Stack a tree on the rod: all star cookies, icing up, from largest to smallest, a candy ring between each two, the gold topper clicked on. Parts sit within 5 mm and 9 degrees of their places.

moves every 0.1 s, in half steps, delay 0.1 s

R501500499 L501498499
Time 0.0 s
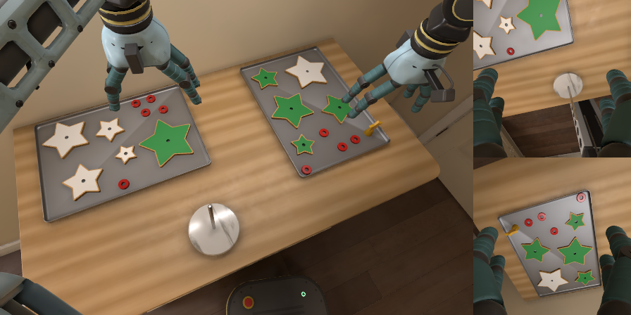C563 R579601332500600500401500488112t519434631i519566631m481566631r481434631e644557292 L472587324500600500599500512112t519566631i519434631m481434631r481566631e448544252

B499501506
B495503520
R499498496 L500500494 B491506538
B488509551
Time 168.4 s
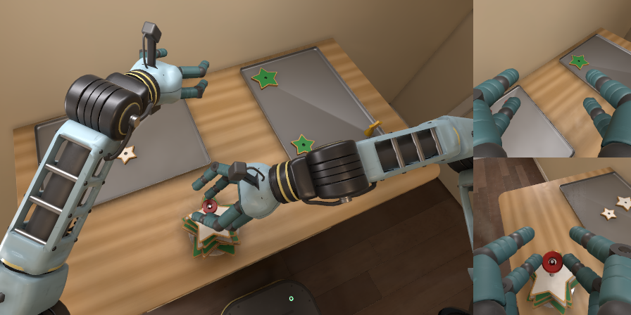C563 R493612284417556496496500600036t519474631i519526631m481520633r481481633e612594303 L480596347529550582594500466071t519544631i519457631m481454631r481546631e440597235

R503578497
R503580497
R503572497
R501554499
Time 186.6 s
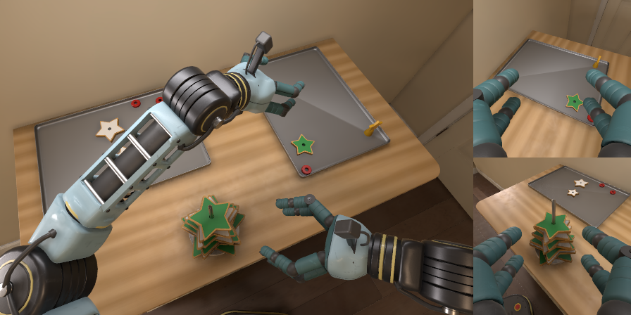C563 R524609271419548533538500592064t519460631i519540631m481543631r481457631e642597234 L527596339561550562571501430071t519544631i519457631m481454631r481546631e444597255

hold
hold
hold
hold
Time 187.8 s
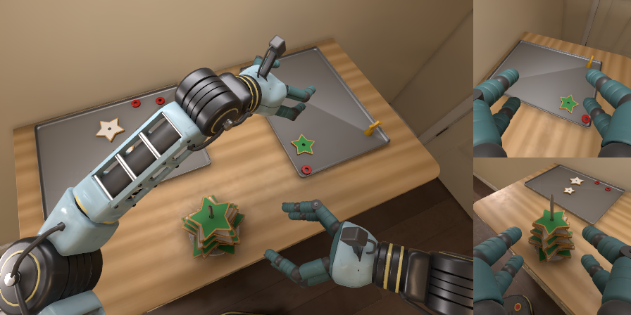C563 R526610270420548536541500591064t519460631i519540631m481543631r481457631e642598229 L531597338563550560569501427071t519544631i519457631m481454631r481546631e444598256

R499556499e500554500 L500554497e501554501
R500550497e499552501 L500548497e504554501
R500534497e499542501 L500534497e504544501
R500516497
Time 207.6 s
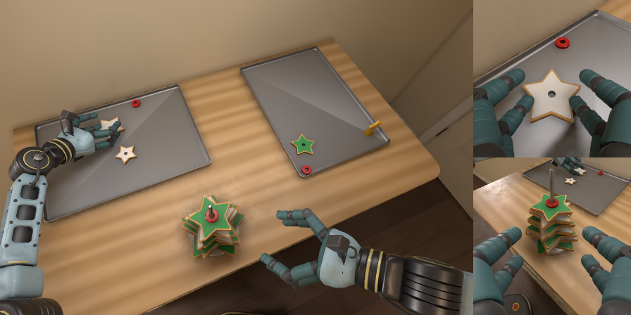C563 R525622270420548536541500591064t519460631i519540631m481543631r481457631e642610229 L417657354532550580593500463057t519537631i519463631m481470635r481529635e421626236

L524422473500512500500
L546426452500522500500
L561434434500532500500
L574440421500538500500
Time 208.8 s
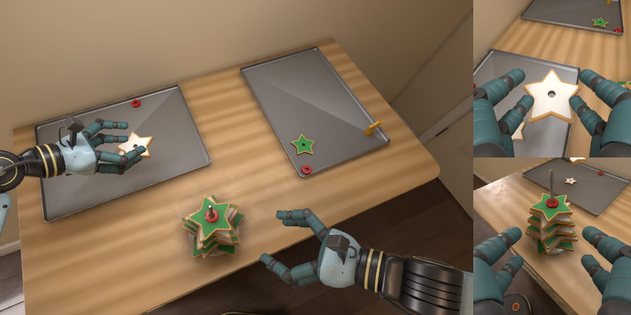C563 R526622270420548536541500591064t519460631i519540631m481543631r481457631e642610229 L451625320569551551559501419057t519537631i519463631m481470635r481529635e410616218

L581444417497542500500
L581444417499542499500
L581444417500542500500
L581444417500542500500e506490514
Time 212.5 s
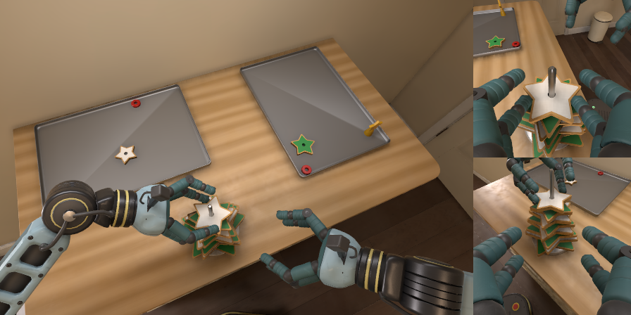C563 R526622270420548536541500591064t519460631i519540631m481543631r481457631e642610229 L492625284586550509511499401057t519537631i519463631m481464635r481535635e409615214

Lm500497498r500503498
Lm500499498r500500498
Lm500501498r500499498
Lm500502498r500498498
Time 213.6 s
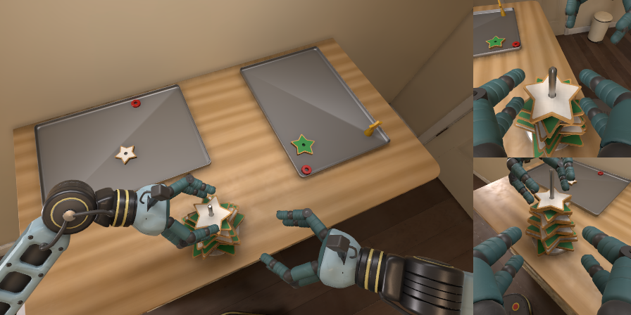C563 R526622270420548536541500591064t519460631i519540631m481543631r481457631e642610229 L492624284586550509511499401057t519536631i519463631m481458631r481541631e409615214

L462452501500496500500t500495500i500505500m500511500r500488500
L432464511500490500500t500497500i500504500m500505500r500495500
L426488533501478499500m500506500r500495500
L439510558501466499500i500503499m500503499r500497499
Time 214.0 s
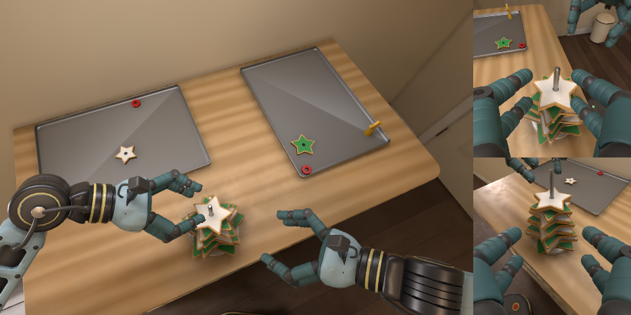C563 R526622270420548536541500591064t519460631i519540631m481543631r481457631e642610229 L484617285586550512515500401039t519527631i519472631m481469632r481530631e408614212

L453524575501460499500t500493499i500510498m500510498r500490498
L458528580500456500500t500499500i500501500m500503500r500498500
L458528580501456499500t500501500m500501500
L458528580501454499500
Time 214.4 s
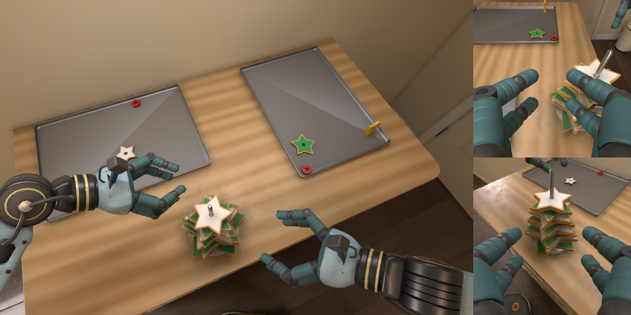C563 R526622270420548536541500591064t519460631i519540631m481543631r481457631e642610229 L475621299581549532537499407030t519523631i519477630m481476631r481524630e408614210

L458530580501454499500
L460530582501454499500
L460530582503454500500
L461528580503456500500
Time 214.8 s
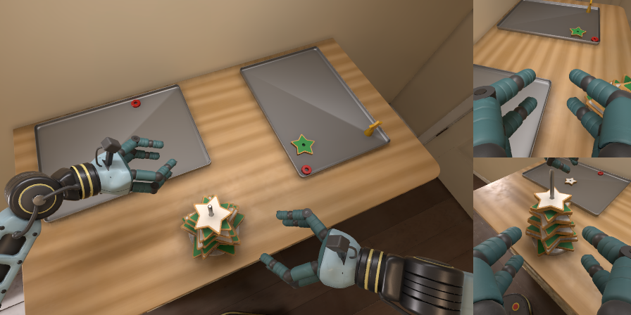C563 R526622270420548536541500591064t519460631i519540631m481543631r481457631e642610229 L467626314570548553561499421035t519526631i519475631m481474631r481526631e408615212

L461528580503456500500
L461528580503454500500
L461528580503454500500
L461528580503454500500e514506540
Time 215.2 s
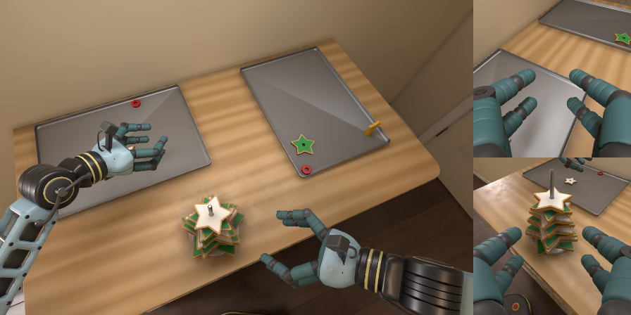C563 R526622270420548536541500591064t519460631i519540631m481543631r481457631e642610229 L459632329553547570580499440035t519526631i519475631m481474631r481526631e409617216

L461528580503454500500e518506544
L461528580503454500500e522508548
L461528580503454500500e526510553
L461528580503456500500
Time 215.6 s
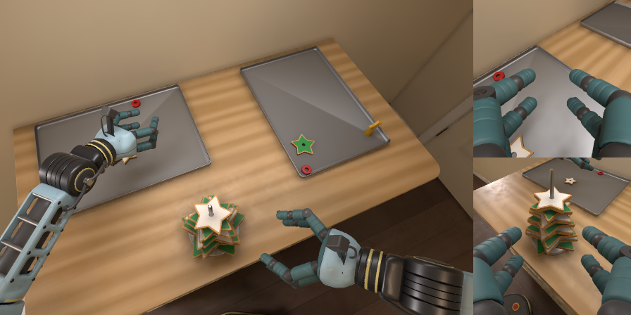C563 R526622270420548536541500591064t519460631i519540631m481543631r481457631e642610229 L451637344533546582593499463035t519526631i519475631m481474631r481526631e412619224

L463526582504456501500
L463526582504454501500
L463528582504454501500
L463528582503454500500
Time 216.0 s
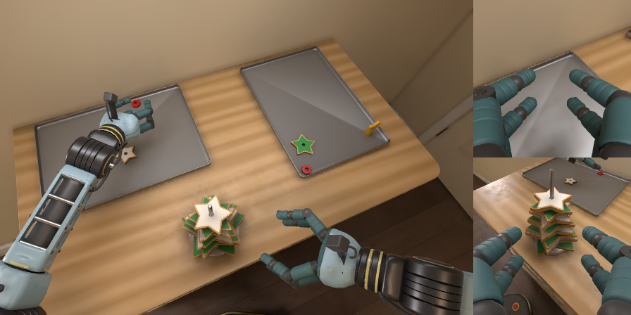C563 R526622270420548536541500591064t519460631i519540631m481543631r481457631e642610229 L443642359510545589599500489035t519526631i519474631m481474631r481526631e418621234

L463526582501456501500
L465526579501456501500
L471520565503464503500
L481514547503472503500
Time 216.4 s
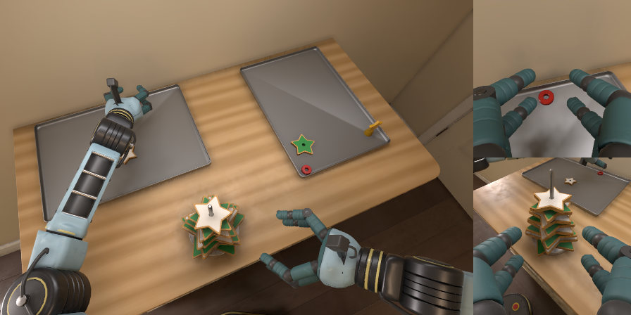C563 R526622270420548536541500591064t519460631i519540631m481543631r481457631e642610229 L435648374487545588599499515035t519526631i519474631m481474631r481526631e431624247

L490506524
L497502508501492501500
hold
hold
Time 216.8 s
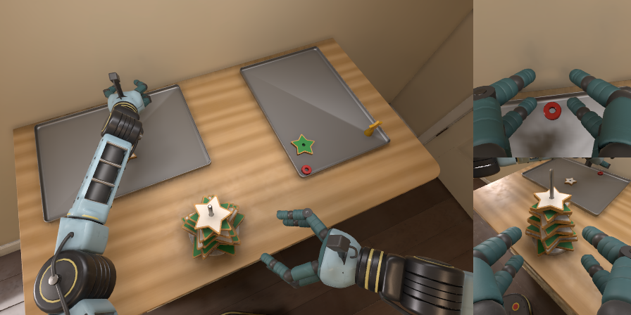C563 R526622270420548536541500591064t519460631i519540631m481543631r481457631e642609229 L432649378478544587597500525035t519526631i519474631m481474631r481526631e440624253

hold
L503512503
L503528506
L500538506
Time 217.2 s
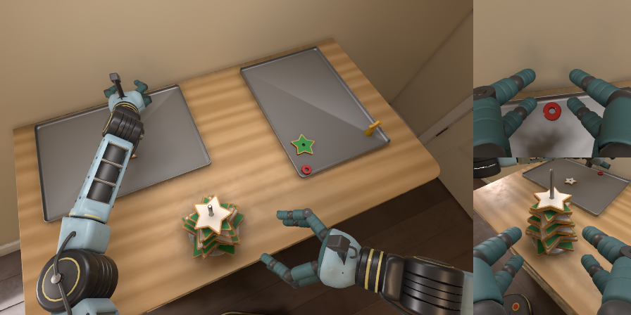C563 R526622270420548536541500591064t519460631i519540631m481543631r481457631e642610229 L432651379478544587597500525035t519526631i519474631m481474631r481526631e441624254

L499536504
L501530501
L501524499
L503514497
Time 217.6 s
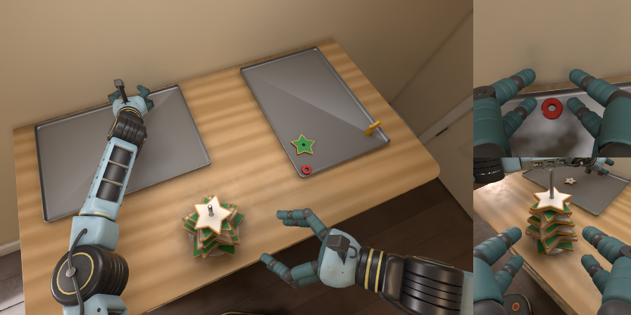C563 R526622270420548536541500591064t519460631i519540631m481543631r481457631e642610229 L432657380478544587597500525035t519526631i519474631m481474631r481526631e445626255

hold
hold
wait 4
L500496494
hold
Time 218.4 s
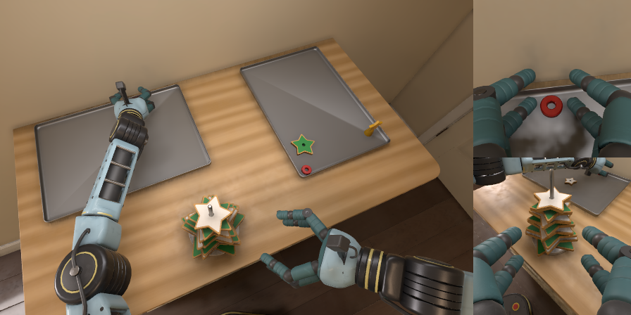C563 R526622270420548536541500591064t519460631i519540631m481543631r481457631e642610229 L432659380478544587597500525035t519526631i519474631m481474631r481526631e445627256

hold
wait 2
Lm500503501r500497501
hold
Lm500503501r500497501
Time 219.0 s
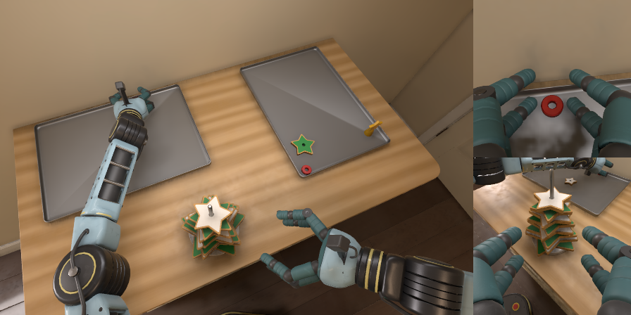C563 R526622270420548536541500591064t519460631i519540631m481543631r481457631e642610229 L432659380478544587597500525035t519526631i519474631m481475631r481525632e445627256

Lm500503501r500496501
Lm500504501r500496501
Lm500504500r500495500
Lm500505500r500494500
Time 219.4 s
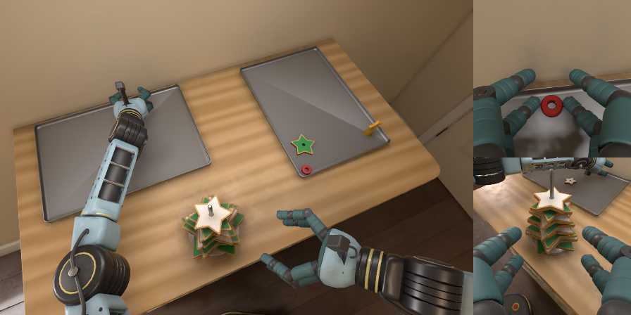C563 R526622270420548536541500591064t519460631i519540631m481543631r481457631e642610229 L432659380478544587597500525035t519526631i519474631m481479633r481521633e445627256

Lm500506500r500494499
Lr500494499
Lm500505499
hold
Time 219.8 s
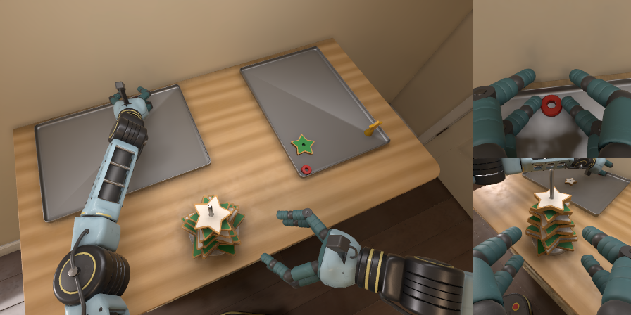C563 R526622270420548536541500591064t519460631i519540631m481543631r481457631e642610229 L432658380478544587597500525035t519526631i519474631m481480633r481519633e445627256

hold
L501476496
L503452494
L509432483500506500500
L517428469500514500500
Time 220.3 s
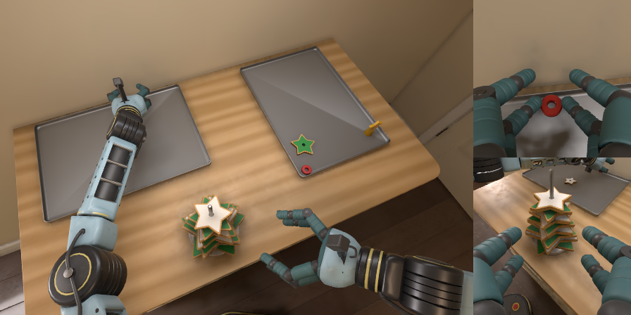C563 R526622270420548536541500591064t519460631i519540631m481543631r481457631e642610229 L432654380478544587597500525035t519526631i519474631m481480633r481519633e444626255

L529434446500526500500
L540446427500536500500
L546456413500542500500
L549458410500544500500
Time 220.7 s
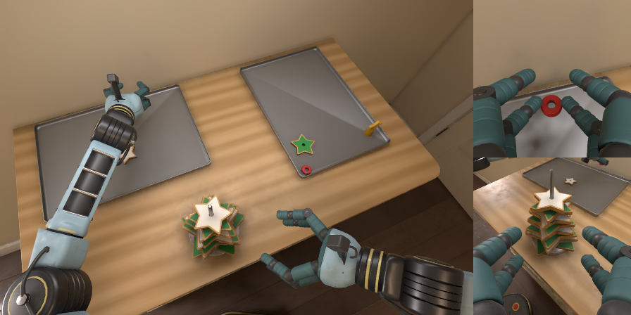C563 R526622270420548536541500591064t519460631i519540631m481543631r481457631e642610229 L437643371491544589600501509035t519526631i519475631m481480633r481519633e431623247

L550460408500546500500
L552460410499546499500
L552460410499546499500
L552460410499546499500
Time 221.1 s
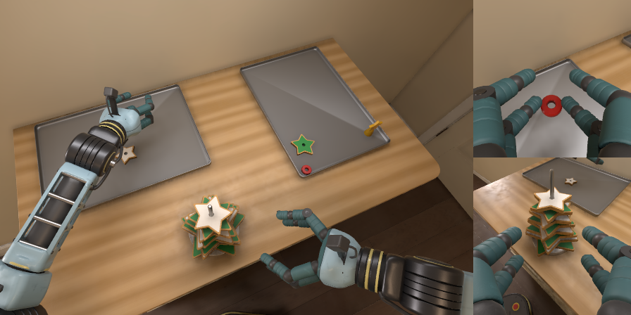C563 R526622270420548536541500591064t519460631i519540631m481543631r481457631e642610229 L446636355515544588599501483035t519526631i519475631m481480633r481519633e419621234

L552460410500548500500
L550460411500548500500
L550458411501548499500
L550458411499546499500
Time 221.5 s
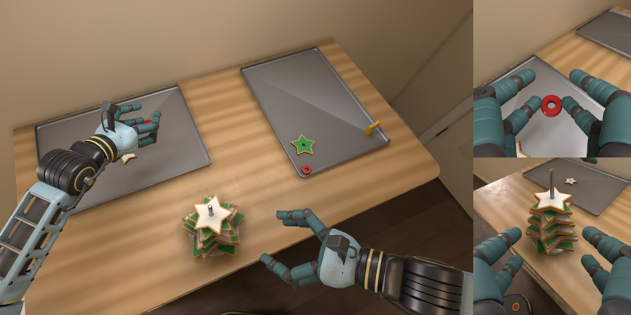C563 R526622270420548536541500591064t519460631i519540631m481543631r481457631e642610229 L456629339539544581590501457035t519526631i519475631m481480633r481519633e412618224

L552458410499546499500
L553458411499546499500
L552460413501546499500
L552458413501546499500
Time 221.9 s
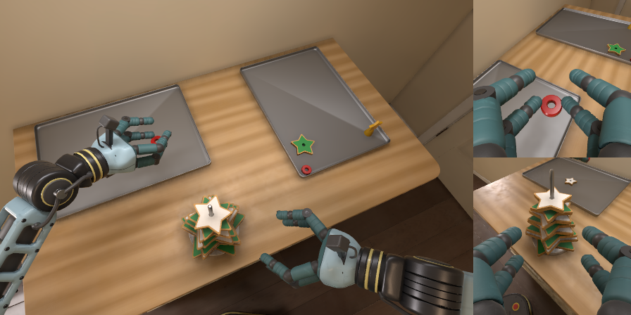C563 R526622270420548536541500591064t519460631i519540631m481543631r481457631e642610229 L465622324559544568575500434035t519526631i519475631m481480633r481519633e409616216

L550458411500548500500
L550458411499548499500
L552460413499548499500
L552460413499546499500
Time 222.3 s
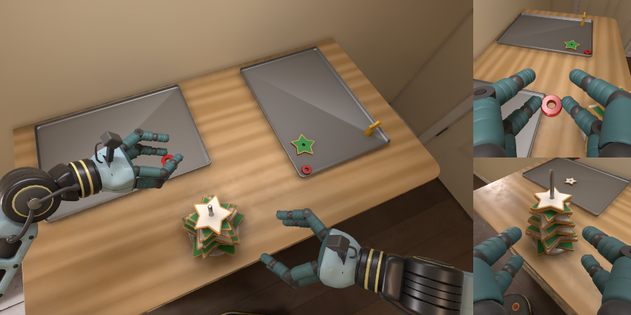C563 R526622270420548536541500591064t519460631i519540631m481543631r481457631e642610229 L474615308575544549554500416035t519526631i519475631m481480633r481519633e408615212

L552460413500546500500
L549460416500544500500
L540466430500538500500
L532474446499528499500
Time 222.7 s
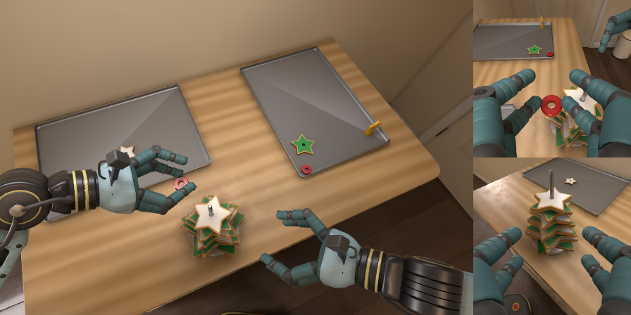C563 R526622270420548536541500591064t519460631i519540631m481543631r481457631e642610229 L483609293585544528531500405035t519526631i519475631m481480633r481519633e408614212

L520484469499518499500
L510492485
hold
hold
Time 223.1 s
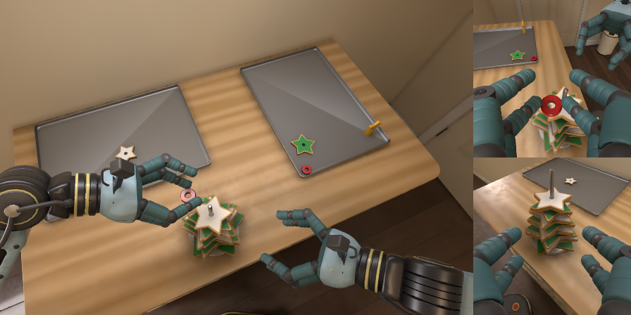C563 R526622270420548536541500591064t519460631i519540631m481543631r481457631e642610229 L486606288588544519521500402035t519526631i519474631m481480633r481519633e409614214

hold
hold
hold
L503500500
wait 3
L523500489
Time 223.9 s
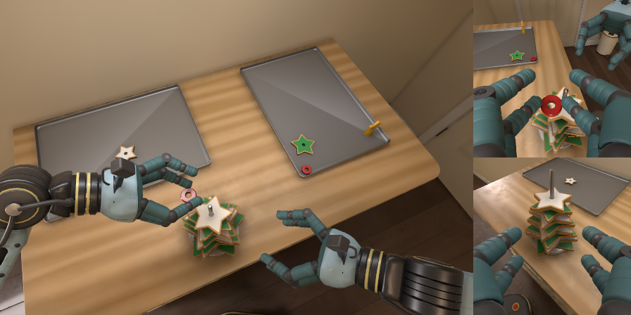C563 R526622270420548536541500591064t519460631i519540631m481543631r481457631e642610229 L486606288588544518521500402035t519526631i519474631m481480633r481519633e409614214

L543500481
L551500478501500501500
L544500479
L530506485
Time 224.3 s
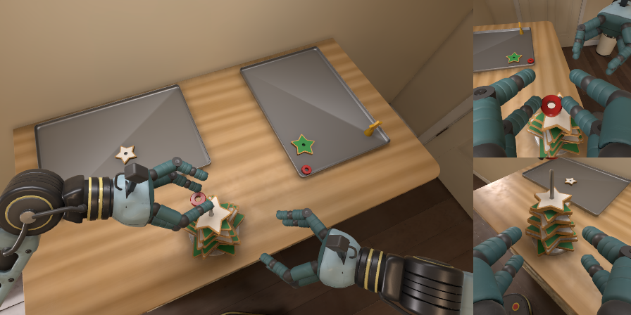C563 R526622270420548536541500591064t519460631i519540631m481543631r481457631e642610229 L491607286588544518521500402035t519526631i519474631m481480633r481519633e409614215

L516510490
L506514494
L503516497
L501526499
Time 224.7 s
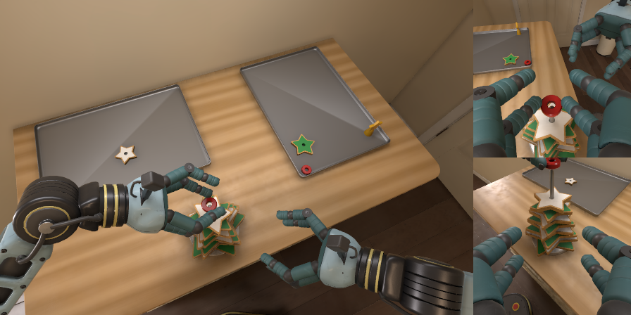C563 R526622270420548536541500591064t519460631i519540631m481543631r481457631e642610229 L495608284588544519521500402035t519526631i519474631m481480633r481519633e409614215

L501538499
L500552497
L500560497
L501552496
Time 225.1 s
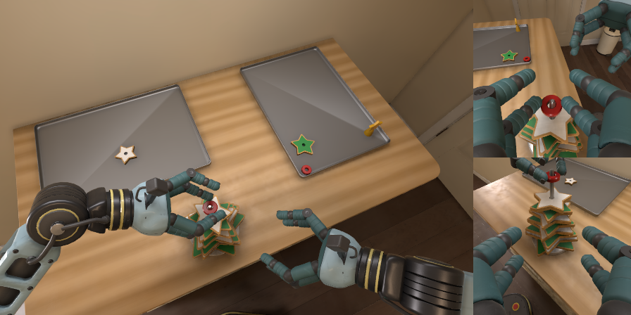C563 R526622270420548536541500591064t519460631i519540631m481543631r481457631e642610229 L495615284588544519521500402035t519526631i519474631m481480633r481519633e408615212

L500536497
L501518499
hold
hold
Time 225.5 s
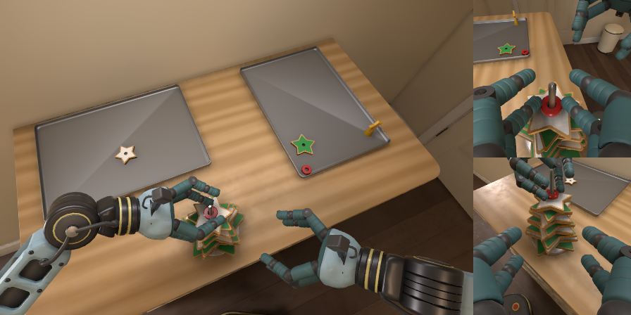C563 R526622270420548536541500591064t519460631i519540631m481543631r481457631e642610229 L495622284588544519521500402035t519526631i519474631m481480633r481519633e408615210

hold
Lm500495500r500506500
Lr500505500
Lm500495500r500505500
Lm500496499r500504499
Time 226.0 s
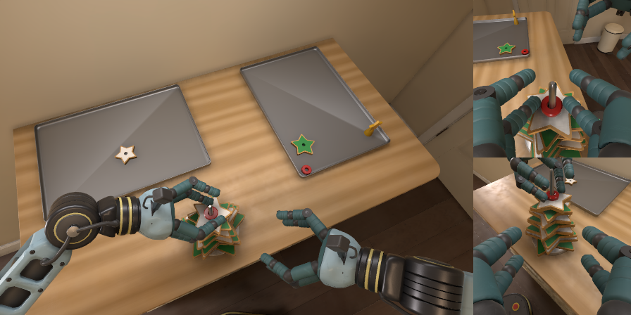C563 R526622270420548536541500591064t519460631i519540631m481543631r481457631e642610229 L495622284588544519521500402035t519526631i519474631m481477633r481522633e408615210

Lm500497499r500503499
Lm500497499r500503499
Lm500497499r500503499
Lm500498499
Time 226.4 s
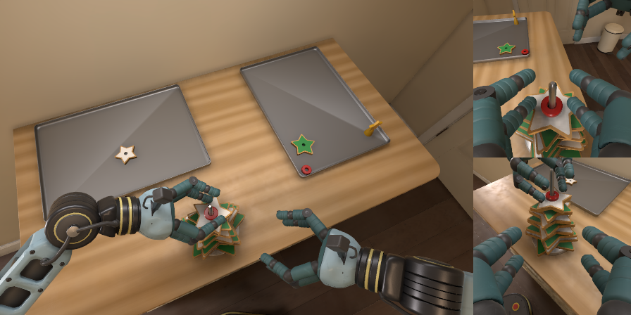C563 R526622270420548536541500591064t519460631i519540631m481543631r481457631e642610229 L495622284588544519521500402035t519526631i519474631m481473632r481527632e408615210

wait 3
R510506516500508500500t500505500i500495500m500495500r500505500 L486486494
R518514535500518500500 L466474491
R529524561500530500500t500505500i500495500m500495500r500505500 L434468492500496500500
R538530578500538500500t500503500i500497500m500495500r500505500 L408476501500490500500
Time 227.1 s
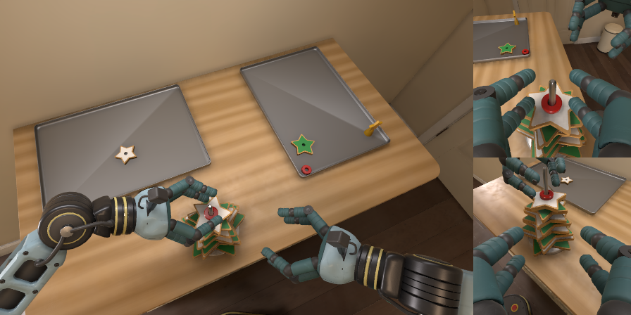C563 R527623273422548539545500589058t519463631i519537631m481540631r481460631e642610229 L493620284588544519521500402035t519526631i519474631m481472631r481528632e407614209

R542534588501542499500i500498500m500495500r500505500 L399496526499480501500
R545536594501546499500t500507499i500489499m500490499r500510499 L403520550500472503500
R545538597500546500500t500501500i500499500m500498500r500502500 L409534567499466504500
R545538597499546499500t500499500 L409540573499464504500
